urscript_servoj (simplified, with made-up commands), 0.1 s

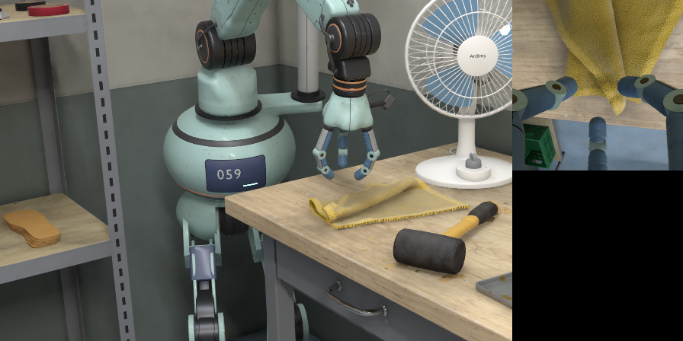R joints -16 39 71 -3 71 25, 524 157 895, -17 -5 -98, 98 -14 -17, 44, tips 0 -30 147, 26 15 147, -26 15 146. Torso joints 220. Camera 1977 -165 1337, -95 11 -28, 12 99 -5
servoj([-0.2822, 0.6883, 1.2324, -0.0456, 1.2350, 0.4418])
rq_move(177)
set_thumb([0.000, -0.030, 0.147])
set_index([0.026, 0.015, 0.147])
set_middle([-0.026, 0.015, 0.146])
set_torso([0.220])

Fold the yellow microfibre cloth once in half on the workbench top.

servoj([-0.2918, 0.6558, 1.2738, -0.0491, 1.1949, 0.5329])
set_thumb([0.000, -0.030, 0.146])
set_index([0.025, 0.015, 0.147])
